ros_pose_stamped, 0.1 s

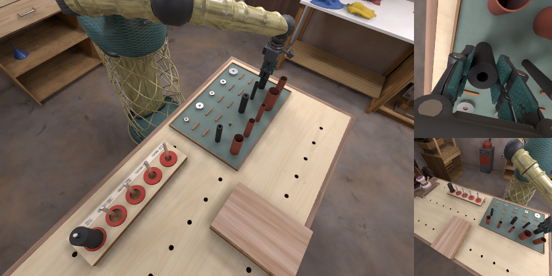R 658 373 1010, 0 0 -100, 26 -97 0, 35. Base. Camera 1072 -382 1697, -37 35 -86, 63 78 4
pose: {position: {x: 0.6583, y: 0.3726, z: 1.0099}, orientation: {x: -0.991, y: -0.132, z: 0.001, w: 0.001}}
gripper: {position: 0.0346}
base: {forward: 0.0000, left: 0.0000, turn_left: 0.000}

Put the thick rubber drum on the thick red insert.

pose: {position: {x: 0.6582, y: 0.3729, z: 1.0123}, orientation: {x: -0.991, y: -0.132, z: 0.001, w: 0.001}}
gripper: {position: 0.0259}
